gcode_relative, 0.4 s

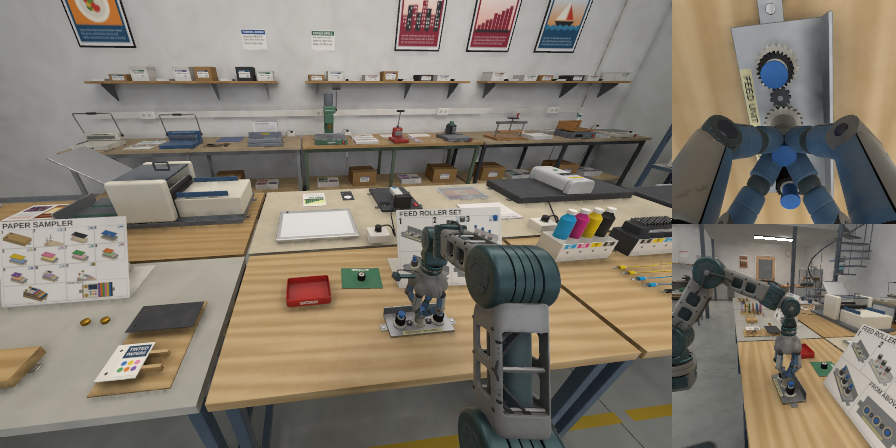R 504 -278 73, 0 0 -100, 49 -87 0, 10, tips 0 -14 156, 15 0 156, 0 15 157, -14 0 156. Base. Camera 28 138 702, 84 -24 -49, -27 -96 0

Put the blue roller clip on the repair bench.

G91 G1 X-0.4 Y0.0 Z17.2 A0.0 B0.0 C0.0 S0.0
